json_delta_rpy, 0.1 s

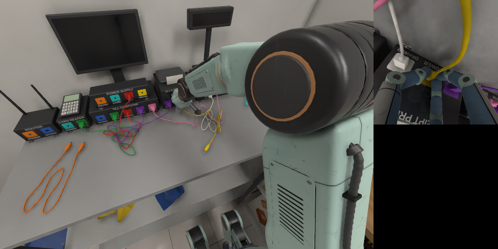R 637 19 37, 65 0 -76, 1 100 0, 4, tips 0 -17 146, 6 3 145, -4 4 144. Base. Head -21 47. Camera 89 182 491, 64 -24 -73, -35 -94 0

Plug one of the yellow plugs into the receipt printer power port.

{"arm": {"position": {"x": 1.0, "y": -0.4, "z": -0.8}, "grip": 0.18}}
